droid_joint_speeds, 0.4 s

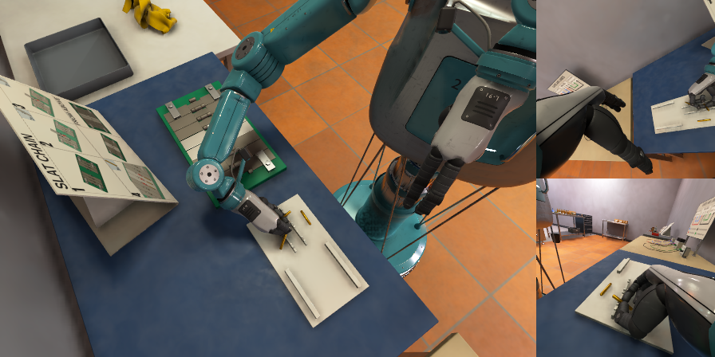R joints 32 45 -38 70 109 -77 -56, 392 -251 9, -43 36 -83, 48 87 13, 0, tips 18 37 106, 19 53 108, 7 44 70. L joints 101 -1 -76 117 67 -115 109, 341 -58 322, 0 0 -100, -100 0 0, 96, tips 15 12 123, 21 -106 124, 4 -106 125. Torso joints 374. Base. Camera 644 -133 702, -42 -26 -87, -50 87 -2

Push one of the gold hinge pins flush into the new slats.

[0.04, 0.09, -0.06, 0.12, 0.07, 0.03, 0.08, 1.00, 0.000, 0.000, 0.000, 0.000, 0.000, 0.000, 0.000, 0.000, -0.006, 0.00, 0.00, 0.00, 0.00, 0.00, 0.00, 0.00, 0.00, 0.000, 0.000, 0.000, 0.000, 0.000, 0.000, 0.000, 0.000, 0.000, -0.001, 0.000, 0.000, 0.000]
